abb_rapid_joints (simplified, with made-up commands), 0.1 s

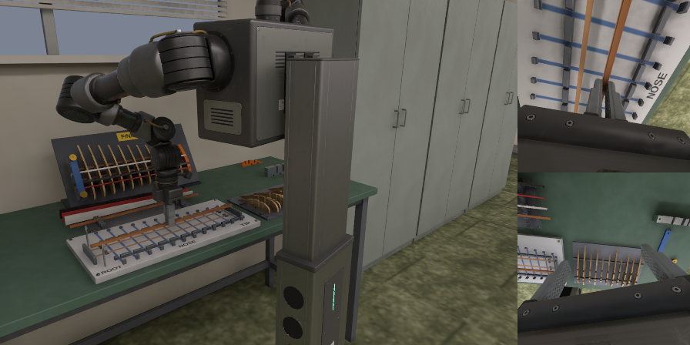R joints -49 139 31 110 -53 19 142, 492 -387 1139, 0 0 -100, 13 -99 0, 110. L joints 77 11 -122 114 -63 -25 -91, 348 112 881, 0 0 -100, -98 20 0, 7. Torso joints 882. Base. Camera -561 812 1383, 59 -75 -29, -79 -62 0
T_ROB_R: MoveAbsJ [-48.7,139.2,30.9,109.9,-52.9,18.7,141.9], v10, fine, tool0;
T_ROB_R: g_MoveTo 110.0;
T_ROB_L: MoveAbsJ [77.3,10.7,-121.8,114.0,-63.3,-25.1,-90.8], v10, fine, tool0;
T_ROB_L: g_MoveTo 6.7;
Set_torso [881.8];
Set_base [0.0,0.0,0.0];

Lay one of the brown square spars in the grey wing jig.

T_ROB_L: MoveAbsJ [76.9,10.8,-121.9,113.7,-63.0,-25.4,-91.3], v40, fine, tool0;
T_ROB_L: g_MoveTo 0.0;
